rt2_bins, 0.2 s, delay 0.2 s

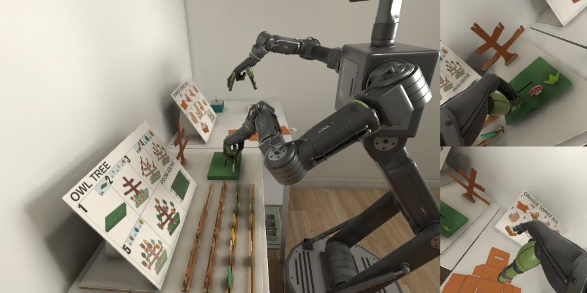R 476 -296 274, 0 0 -100, 100 8 0, 96, tips 15 -12 123, 24 105 124, 6 106 125, -10 40 66, -21 39 60. L 481 14 67, 3 6 -100, -100 -3 -3, 0, tips 16 -41 125, 24 -54 126, 6 -54 125, -10 -43 56, -22 -42 51. Base. Camera 339 877 554, 20 -87 -44, -98 -19 -7

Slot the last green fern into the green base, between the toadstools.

0 128 128 128 128 128 128 0 128 128 128 128 128 128 128 128 128 128 128 128 128 128 128 128 128 126 128 130 128 255 128 128 128 128 128 128 128 128 128 128 128 128 128 128 128 128 128 128
